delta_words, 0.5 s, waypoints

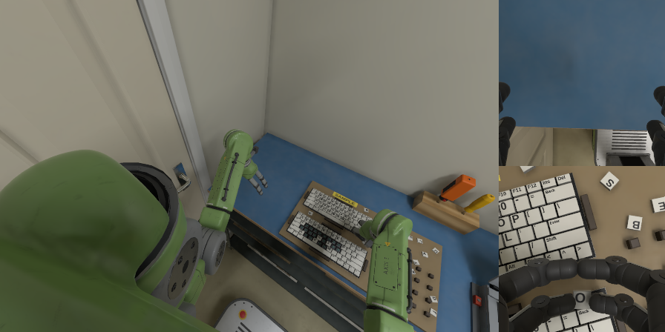R 446 727 272, 29 93 23, 64 -1 -77, 0, tips 18 -10 128, 18 4 127, -18 13 131, -18 -14 131. L -5 650 486, 12 98 17, 81 0 -58, 126, tips 18 74 147, 18 -74 147, -18 -74 147, -18 74 147. Base. Camera 784, 0 75 66, 100 0 0

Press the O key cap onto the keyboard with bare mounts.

R left 89 down 23 away 6 ccw 16 tipleft 1 open 4t500497502i500503503m500495498r500505497 L right 0 B500500500
